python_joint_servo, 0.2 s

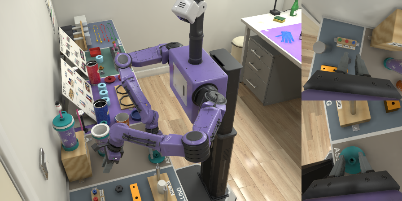R joints 92 6 57 112 55 42 18, 301 115 832, 0 42 -91, 100 -3 -1, 42. L joints 107 58 66 110 53 74 37, 566 246 984, 42 0 -91, 1 -100 0, 24. Torso joints 786. Base. Camera 547 1139 2019, -18 -77 -62, -96 27 -6
right.servo_j([1.606, 0.107, 1.003, 1.951, 0.955, 0.737, 0.317])
right.gripper.move(0.042)
left.servo_j([1.862, 1.004, 1.151, 1.914, 0.930, 1.295, 0.638])
left.gripper.move(0.024)
torso.move(0.786)
base.move(0.000, 0.000, 0.000)

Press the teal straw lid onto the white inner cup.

right.servo_j([1.607, 0.107, 1.002, 1.949, 0.965, 0.732, 0.303])
right.gripper.move(0.002)
